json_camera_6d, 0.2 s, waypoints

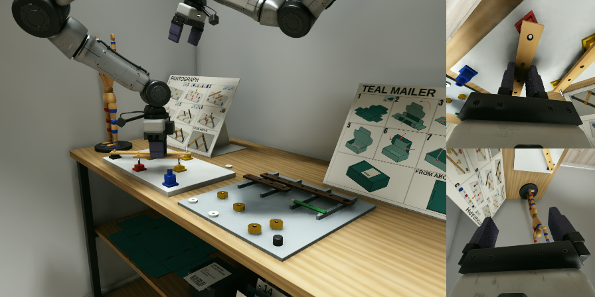R -128 -359 1139, -34 86 37, -50 16 -85, 94. L -188 13 1010, 1 97 25, 7 -25 97, 23. Camera 336, -1 -97 -25
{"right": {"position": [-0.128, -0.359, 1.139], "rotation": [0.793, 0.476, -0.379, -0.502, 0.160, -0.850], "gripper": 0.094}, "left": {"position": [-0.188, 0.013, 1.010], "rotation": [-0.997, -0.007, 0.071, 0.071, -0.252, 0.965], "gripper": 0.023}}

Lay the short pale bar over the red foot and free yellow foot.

{"right": {"position": [-0.129, -0.359, 1.139], "rotation": [0.793, 0.476, -0.379, -0.502, 0.160, -0.850], "gripper": 0.094}, "left": {"position": [-0.188, 0.024, 1.013], "rotation": [-0.997, -0.008, 0.071, 0.070, -0.252, 0.965], "gripper": 0.000}}
